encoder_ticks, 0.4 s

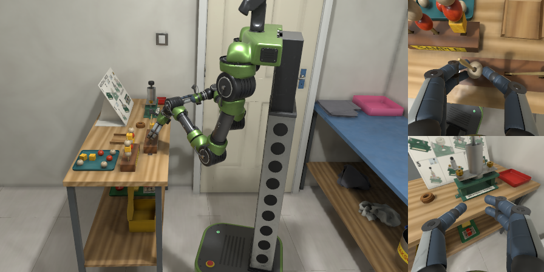R joints 61 7 101 77 -99 29, 502 -555 121, 93 -14 -34, -15 -99 0, 32, tips 0 -26 146, 12 24 147, -12 24 147. L joints -40 12 109 -1 -77 131, 541 -68 88, 50 25 -83, 26 -96 -13, 22, tips 0 19 146, 12 -19 147, -12 -20 146. Torso joints 554. Base. Camera -45 1581 904, 16 -89 -42, -98 -20 4
2746,2133,3192,2921,922,2382,32,0,-26,146,12,24,147,-12,24,147,1595,2190,3287,2031,1169,3533,22,0,19,146,12,-19,147,-12,-20,146,554,0,0,2048

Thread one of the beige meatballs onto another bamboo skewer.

2746,2133,3192,2921,922,2382,32,0,-26,146,12,24,147,-12,24,147,1595,2190,3287,2031,1168,3534,32,0,26,146,12,-25,147,-12,-25,146,554,0,0,2048
